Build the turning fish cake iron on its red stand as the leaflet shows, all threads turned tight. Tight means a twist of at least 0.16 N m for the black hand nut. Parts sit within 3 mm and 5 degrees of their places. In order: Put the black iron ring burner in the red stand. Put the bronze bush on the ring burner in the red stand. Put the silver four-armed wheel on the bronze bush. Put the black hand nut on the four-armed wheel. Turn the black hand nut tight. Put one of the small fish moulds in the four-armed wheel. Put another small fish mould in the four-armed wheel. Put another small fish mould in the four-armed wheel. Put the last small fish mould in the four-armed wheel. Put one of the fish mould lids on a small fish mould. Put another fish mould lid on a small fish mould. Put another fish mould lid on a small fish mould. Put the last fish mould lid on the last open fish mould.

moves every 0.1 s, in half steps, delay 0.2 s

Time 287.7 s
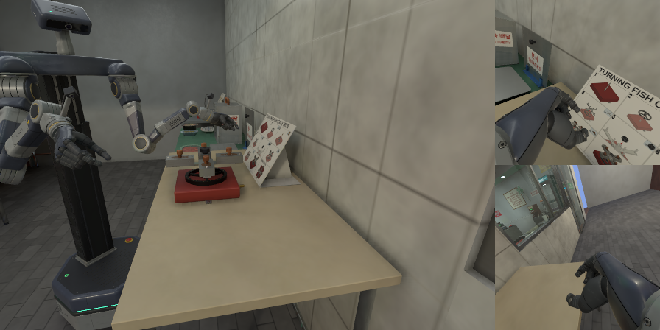C519 R404549404582557507509500400023t515521625i515574626m506544574r490540566l479539560e300569440 L485559574577557471464501407022t515479624i515427625m506456574r491459566l478461560e373575548

hold
hold
hold
hold
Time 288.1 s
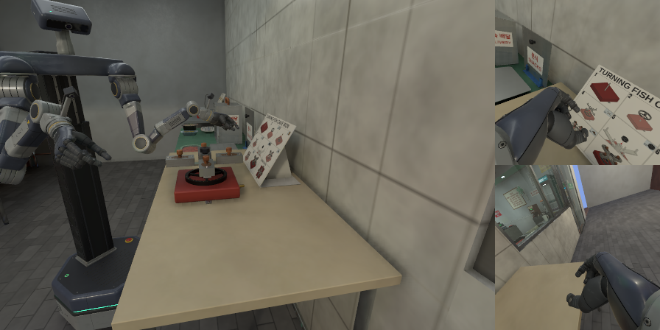C519 R404549404582557507509500400023t515521625i515574626m506544574r490540566l479539560e300569440 L485559574577557471464501407022t515479624i515427625m506456574r491459566l478461560e373575548

hold
hold
hold
hold
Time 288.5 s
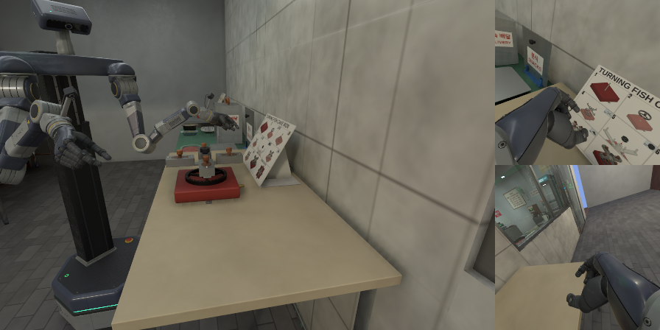C519 R404549404582557507509500400023t515521625i515574626m506544574r490540566l479539560e300569440 L485559574577557471464501407022t515479624i515427625m506456574r491459566l478461560e373575548

done
